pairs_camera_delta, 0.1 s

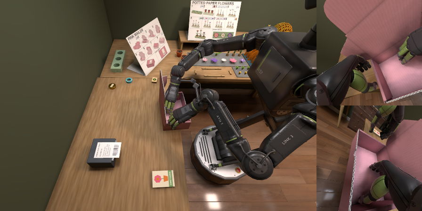R 88 4 953, -5 64 76, -32 72 -62, 96, tips 17 -7 123, 21 106 124, 5 106 125, -12 107 122, -28 103 103. L 106 86 780, -3 63 78, 99 -11 13, 49, tips 18 -17 125, 21 -81 126, 4 -81 126, -12 -81 122, -27 -84 110. Base. Camera 1533, 2 -63 -77

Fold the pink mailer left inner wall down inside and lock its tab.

R: position x=+4 y=+6 z=+17 rotation rx=+1.3 ry=+0.3 rz=-1.6 grip=-1 thumb thumb_x=-6 thumb_y=+0 thumb_z=-1 index index_x=+0 index_y=+0 index_z=+0 middle middle_x=+3 middle_y=+0 middle_z=+1 ring ring_x=+0 ring_y=+0 ring_z=+0 little little_x=+0 little_y=+1 little_z=-1 | L: position x=-8 y=+14 z=-44 rotation rx=+4.5 ry=+0.5 rz=+1.3 grip=-4 thumb thumb_x=-3 thumb_y=-2 thumb_z=-1 index index_x=+0 index_y=+2 index_z=+0 middle middle_x=+0 middle_y=+2 middle_z=+0 ring ring_x=+0 ring_y=+4 ring_z=+0 little little_x=-1 little_y=+3 little_z=+0 | base forward=+0 left=+0 turn_left=+0.0
